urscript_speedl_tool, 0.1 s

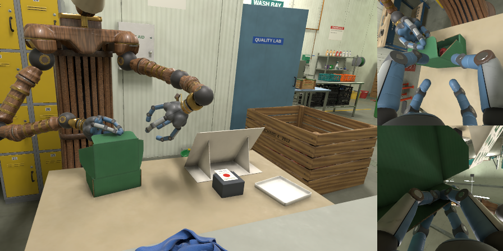R -308 415 1152, 96 12 -25, 24 -79 57, 3, tips 0 -11 178, 10 0 178, 0 12 178, -10 2 178. L -136 362 1114, -74 62 27, 41 9 91, 72, tips 0 46 179, 46 0 179, 0 -46 179, -46 0 179. Base. Camera 682, 2 29 96, 100 -5 0

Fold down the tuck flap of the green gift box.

speedl(in_tool([-0.012, 0.013, -0.002, 0.04, 0.06, 0.17]), a=5) # right
rq_move(255) # right
set_thumb([0.010, -0.099, 0.079]) # right
set_index([0.140, -0.019, 0.110]) # right
set_middle([-0.020, 0.160, 0.130]) # right
set_ring([-0.160, 0.010, 0.120]) # right
speedl(in_tool([0.000, 0.000, 0.000, 0.00, 0.00, 0.00]), a=5) # left
rq_move(161) # left
set_thumb([0.000, 0.000, 0.000]) # left
set_index([0.000, 0.000, 0.000]) # left
set_middle([0.000, 0.000, 0.000]) # left
set_ring([0.000, 0.000, 0.000]) # left
set_base([0.000, 0.000, 0.00])
